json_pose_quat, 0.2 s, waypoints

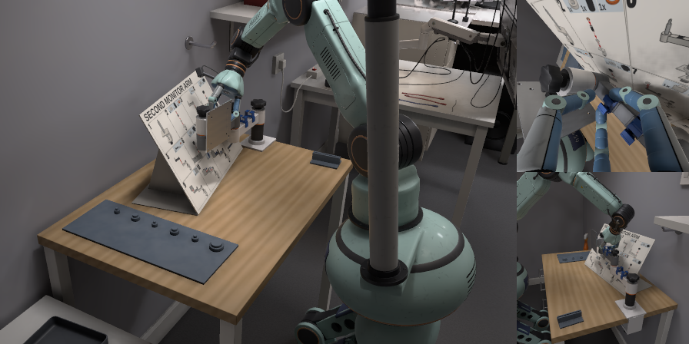R 464 -125 968, 2 68 -73, -1 -73 -68, 26, tips 0 -21 147, 19 8 146, -19 8 147. Base. Camera -214 1012 1529, 37 -79 -48, -89 -45 5
{"arm": {"position": [0.464, -0.125, 0.968], "rotation": [0.365, -0.931, 0.008, -0.007], "gripper": 0.026, "thumb": [0.000, -0.021, 0.147], "index": [0.019, 0.008, 0.146], "middle": [-0.019, 0.008, 0.147]}, "base": [0.000, 0.000, 0.000]}

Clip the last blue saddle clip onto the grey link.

{"arm": {"position": [0.463, -0.123, 0.978], "rotation": [0.360, -0.933, 0.005, -0.004], "gripper": 0.018, "thumb": [0.000, -0.022, 0.147], "index": [0.009, 0.020, 0.145], "middle": [-0.009, 0.019, 0.146]}}
